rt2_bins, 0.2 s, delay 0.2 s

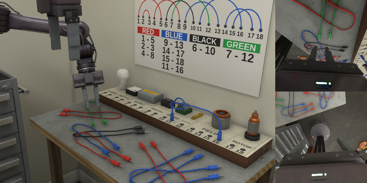R 304 -51 379, 0 0 -100, 0 -100 0, 110. L 503 293 85, -5 -44 -90, 96 -26 8, 26. Base. Camera 106 -675 512, 49 80 -34, 85 -52 0

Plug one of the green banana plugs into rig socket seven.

0 128 128 128 128 128 128 0 128 129 123 129 130 130 194 128 128 128
